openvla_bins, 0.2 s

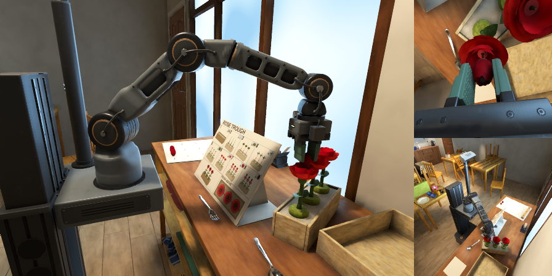R 277 49 674, 0 96 29, 99 -5 16, 28. Base. Camera 500, 0 -96 -28

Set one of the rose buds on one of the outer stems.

128 131 129 128 128 128 0 128 128 128
